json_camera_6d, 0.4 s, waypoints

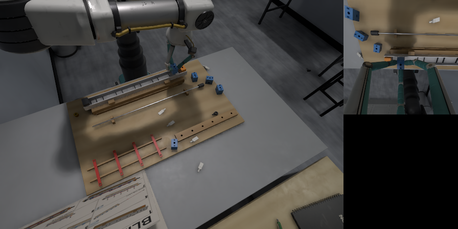R 9 -196 689, -10 37 92, -99 -9 -7, 20, tips 0 -18 199, 14 9 199, -14 8 198. Base. Camera 607, 3 -49 -87
{"arm": {"position": [0.009, -0.196, 0.689], "rotation": [-0.057, 0.926, -0.374, -0.994, -0.089, -0.070], "gripper": 0.020, "thumb": [0.000, -0.018, 0.199], "index": [0.014, 0.009, 0.199], "middle": [-0.014, 0.008, 0.198]}, "base": [0.000, 0.000, 0.000]}

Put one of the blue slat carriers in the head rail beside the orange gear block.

{"arm": {"position": [0.008, -0.197, 0.694], "rotation": [-0.085, 0.928, -0.362, -0.991, -0.116, -0.065], "gripper": 0.005, "thumb": [0.000, -0.008, 0.196], "index": [0.002, 0.000, 0.194], "middle": [-0.004, 0.003, 0.194]}, "base": [0.000, 0.000, 0.000]}
